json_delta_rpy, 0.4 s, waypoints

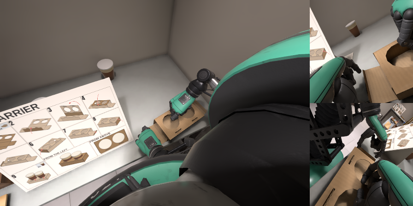R 239 -312 48, 1 1 -100, 1 100 1, 4, tips 18 32 106, 18 59 107, 7 44 69, -10 41 61, -22 40 55. L 235 -149 29, 24 -13 -96, -97 -4 -24, 47, tips 12 -5 123, 15 -90 124, 6 -43 75, -10 -40 66, -21 -39 59. Base. Head -36 54. Camera 79 -43 592, 44 -34 -83, -59 -81 3

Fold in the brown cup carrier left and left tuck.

{"right": {"position": {"x": -0.7, "y": 0.3, "z": -3.1}, "rotation": {"roll": 0.1, "pitch": 0.1, "yaw": -0.1}, "grip": 0.01, "thumb": {"thumb_x": 0.8, "thumb_y": 1.2, "thumb_z": -0.8}, "index": {"index_x": 0.6, "index_y": -4.2, "index_z": -1.4}, "middle": {"middle_x": 0.0, "middle_y": 0.0, "middle_z": -0.4}, "ring": {"ring_x": -0.5, "ring_y": 0.3, "ring_z": -0.7}, "little": {"little_x": 0.3, "little_y": -0.1, "little_z": 0.0}}, "left": {"position": {"x": 0.0, "y": -17.9, "z": 17.2}, "rotation": {"roll": 0.3, "pitch": -3.5, "yaw": -1.4}, "thumb": {"thumb_x": 1.0, "thumb_y": 0.6, "thumb_z": 0.1}, "index": {"index_x": 0.0, "index_y": -0.5, "index_z": 0.0}, "middle": {"middle_x": 0.0, "middle_y": 0.0, "middle_z": 0.1}, "ring": {"ring_x": -0.4, "ring_y": -0.1, "ring_z": -0.4}, "little": {"little_x": -0.5, "little_y": 0.0, "little_z": -0.4}}}
